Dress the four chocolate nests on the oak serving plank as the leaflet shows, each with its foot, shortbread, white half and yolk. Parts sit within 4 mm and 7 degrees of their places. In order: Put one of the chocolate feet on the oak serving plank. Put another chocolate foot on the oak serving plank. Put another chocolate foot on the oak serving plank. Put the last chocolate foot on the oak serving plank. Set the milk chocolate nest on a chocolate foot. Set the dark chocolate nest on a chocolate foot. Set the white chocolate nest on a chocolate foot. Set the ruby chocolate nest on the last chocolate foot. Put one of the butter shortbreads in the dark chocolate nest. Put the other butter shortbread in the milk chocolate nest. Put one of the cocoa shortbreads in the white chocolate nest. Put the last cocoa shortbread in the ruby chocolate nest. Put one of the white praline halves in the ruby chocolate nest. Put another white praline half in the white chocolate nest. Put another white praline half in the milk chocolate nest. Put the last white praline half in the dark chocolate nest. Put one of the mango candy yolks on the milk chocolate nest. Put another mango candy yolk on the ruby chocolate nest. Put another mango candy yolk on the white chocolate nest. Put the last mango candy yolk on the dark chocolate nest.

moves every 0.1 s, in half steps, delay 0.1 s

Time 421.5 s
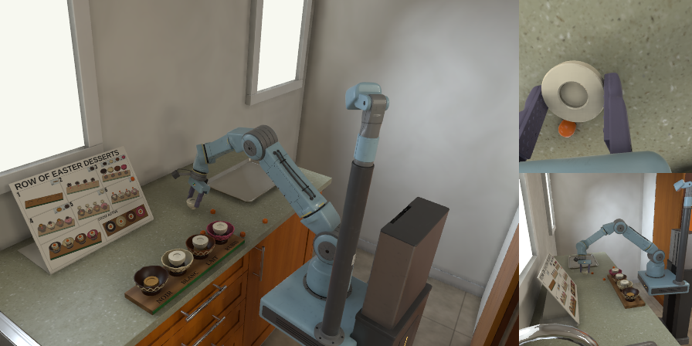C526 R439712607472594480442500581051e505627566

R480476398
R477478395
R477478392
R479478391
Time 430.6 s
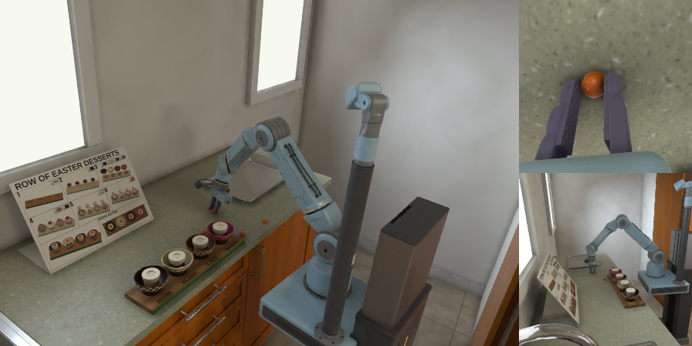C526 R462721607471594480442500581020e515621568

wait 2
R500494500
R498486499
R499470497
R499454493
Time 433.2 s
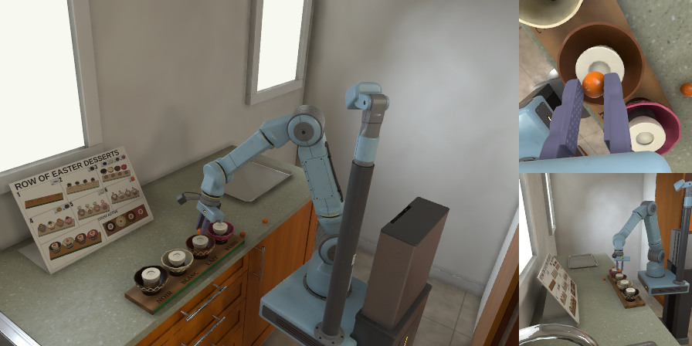C526 R459695532472594480441500581020e535597525

R500510500
R498522499499500502500
R498528499
R500528500
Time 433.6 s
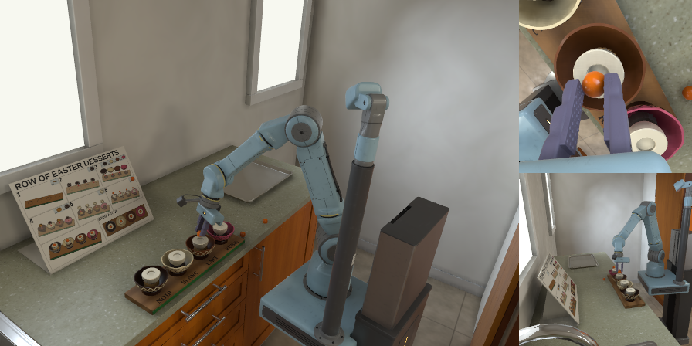C526 R459698532472594480441500581020e534597526

R500520500
R500514500
R500508500
R500504500
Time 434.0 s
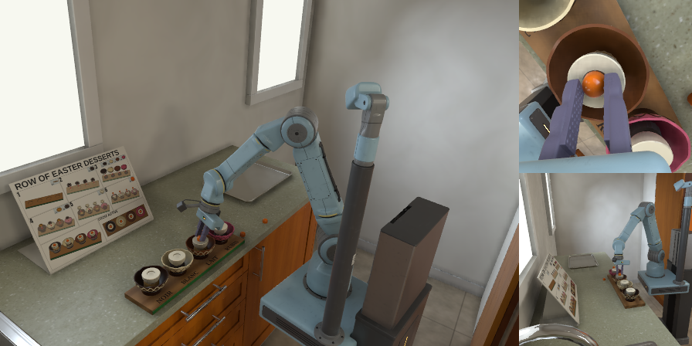C526 R459702532472594480441500581020e531599527

R500502500
hold
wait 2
R500500500498500499505
hold
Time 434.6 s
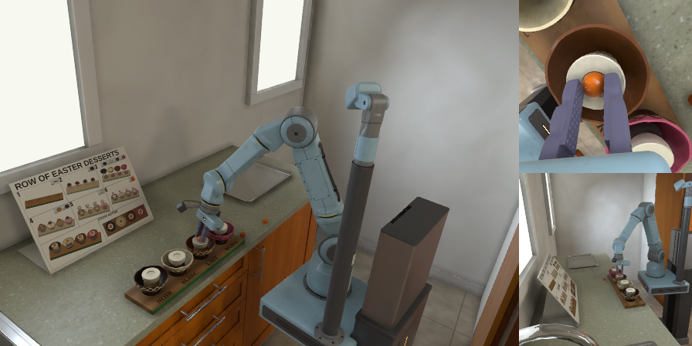C526 R459702532472594480441500581020e531599527

R500500500500500500500
hold
hold
hold
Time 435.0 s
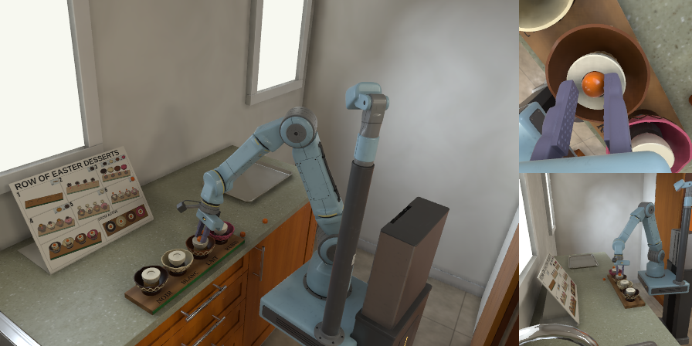C526 R459702532472594479441500581025e530599527

R499498502
R498494504
R498482504
R502470505
R512462516
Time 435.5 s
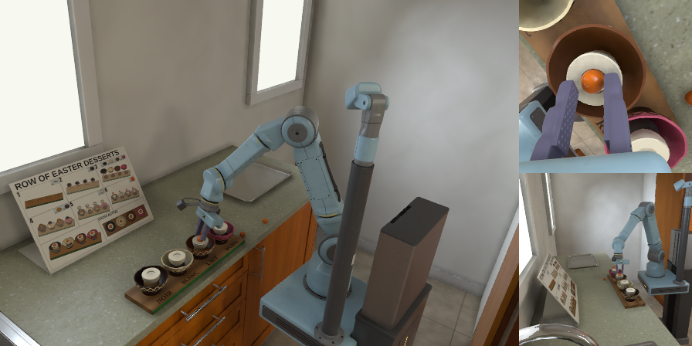C526 R459700532472594479441500581025e531598527

R524462531
R542474552
R556490569500500500505
R565504581
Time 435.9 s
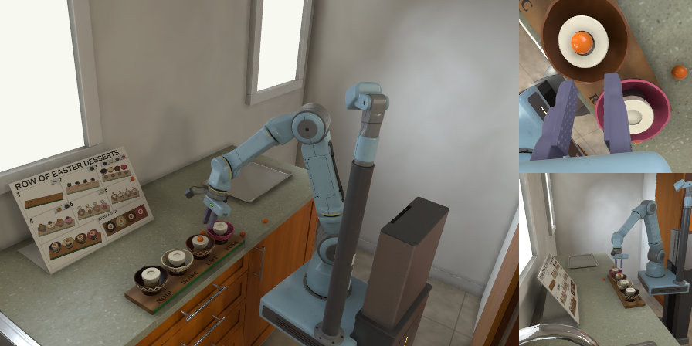C526 R467693543472594479441500581028e541595529

R568514585
R570522585
R571524584501500498500
R570526581
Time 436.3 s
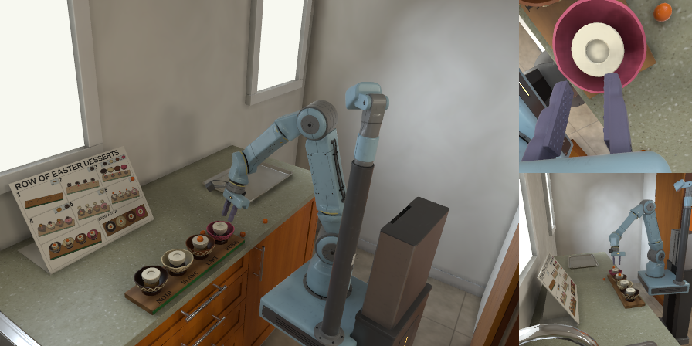C526 R480696559472594479441500581030e544595533

R569530583
R567530582
R569530583
R568528580
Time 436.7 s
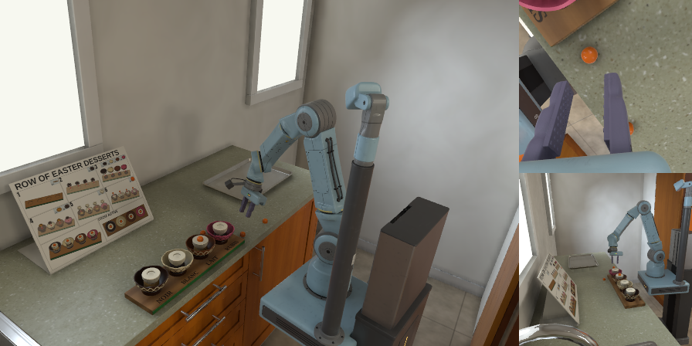C526 R495702576472594479441500581030e544596541

R565528581
R558526570
R548522558
R535514540
